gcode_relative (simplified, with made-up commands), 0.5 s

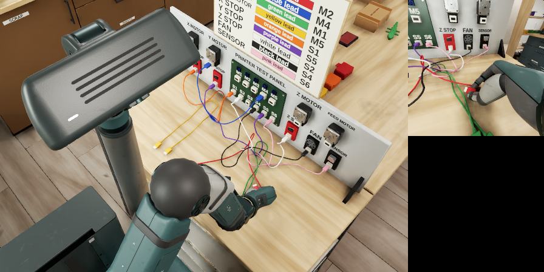R -9 531 16, -49 38 -78, 57 82 4, 3, tips 16 34 123, 16 59 126, 7 44 65. Base. Camera 296 27 1009, -45 42 -78, 69 73 -1

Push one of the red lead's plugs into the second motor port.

G91 G1 X-0.6 Y0.1 Z-1.1 A-3.2 B2.2 C-1.8 S5.8
M100 (thumb) 0.4 -8.7 2.0
M100 (index) -1.4 11.6 2.9
M100 (middle) 0.1 0.1 1.0
